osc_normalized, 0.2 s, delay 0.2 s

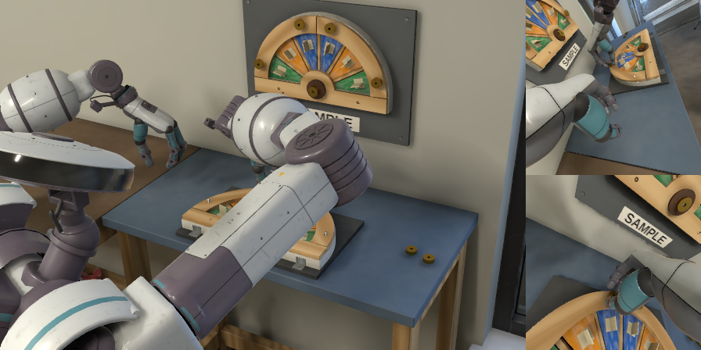R 781 291 916, 3 2 -100, 98 19 3, 19, tips 23 38 154, 34 77 155, 9 77 155. L 601 525 949, 1 1 -100, -74 68 0, 32, tips 22 -32 154, 34 -84 155, 9 -84 155. Camera -110 -924 1755, 51 72 -48, 80 -60 -5

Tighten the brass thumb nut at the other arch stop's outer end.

[0.064, -0.206, 0.051, -0.002, -0.004, 0.102, 0.46, 0.000, -0.009, 0.000, 0.000, 0.010, 0.000, 0.000, 0.014, 0.000, 0.000, 0.000, 0.000, 0.000, 0.000, 0.000, 0.46, 0.000, 0.000, 0.000, 0.000, 0.000, 0.000, 0.000, 0.000, 0.000]
